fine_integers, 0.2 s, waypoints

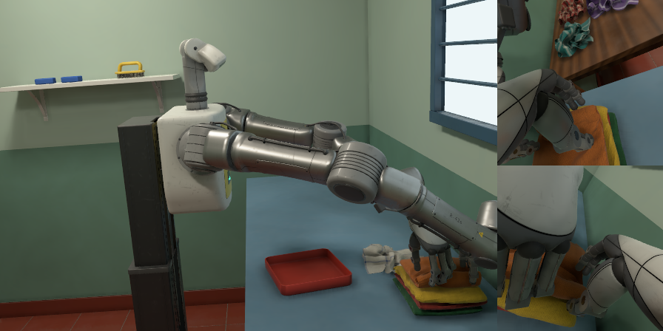R 732 -279 911, 0 17 -99, 25 95 17, 52, tips 13 17 134, 25 85 135, 7 85 135, -12 85 131. L 622 -277 911, 1 15 -99, -34 93 14, 52, tips 13 -16 134, 25 -85 136, 6 -85 135, -12 -85 131. Base. Camera 197 -1420 1482, 0 98 -22, 100 -1 -7
73211,-27866,91135,-3870,-30838,-2677,5218,1296,1655,13442,2456,8468,13505,671,8518,13541,-1155,8539,13124,62233,-27747,91098,-5317,30483,2310,5226,1297,-1643,13405,2466,-8486,13558,630,-8492,13535,-1164,-8518,13120,0,0,0

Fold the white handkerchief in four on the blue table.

73278,-27987,91391,-3864,-30827,-2679,5158,1278,1665,13449,2459,8427,13505,667,8510,13545,-1156,8548,13120,62293,-27900,91365,-5317,30481,2311,5268,1334,-1582,13378,2478,-8551,13548,626,-8500,13530,-1158,-8479,13137,-1,4,-1
